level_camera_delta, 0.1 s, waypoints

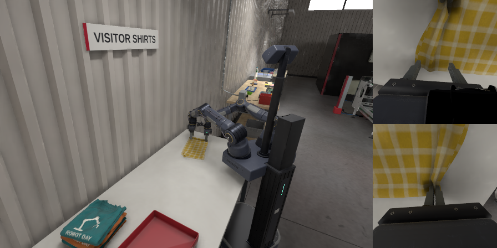R 223 869 1684, 0 100 -1, 18 1 98, 3. L 88 855 1726, 1 100 0, -24 1 -97, 72. Base. Camera 889, 2 39 92, 100 -4 0

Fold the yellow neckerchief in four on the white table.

R500501499500500500502 L496500510500504500480 B500500499
